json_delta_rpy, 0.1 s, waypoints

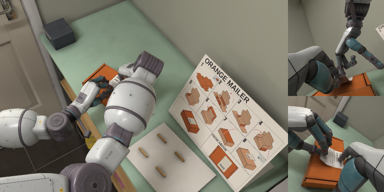R 787 -122 888, -2 -7 -100, 25 97 -7, 85, tips 21 -14 152, 21 127 153, 9 55 93. L 719 -62 899, 81 6 -59, -56 -24 -79, 0, tips 22 -49 153, 30 -65 154, 6 -70 155. Base. Camera 259 -704 1932, 42 40 -81, 69 -73 0

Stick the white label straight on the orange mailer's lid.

{"right": {"position": {"x": -0.5, "y": -1.4, "z": -4.9}, "rotation": {"roll": -1.3, "pitch": 0.5, "yaw": -0.7}, "grip": 0.58, "thumb": {"thumb_x": 0.1, "thumb_y": 0.2, "thumb_z": -0.1}, "index": {"index_x": 2.0, "index_y": -14.4, "index_z": 3.5}, "middle": {"middle_x": 0.0, "middle_y": 0.0, "middle_z": 0.1}}, "left": {"position": {"x": -0.2, "y": -0.3, "z": -1.0}, "rotation": {"roll": -0.1, "pitch": 0.0, "yaw": 0.2}, "thumb": {"thumb_x": 0.5, "thumb_y": -5.7, "thumb_z": -1.9}, "index": {"index_x": -0.2, "index_y": 3.8, "index_z": -1.4}, "middle": {"middle_x": 0.1, "middle_y": 2.5, "middle_z": -1.4}}, "base": {"forward": 0.0, "left": -0.4, "turn_left": 0.0}}
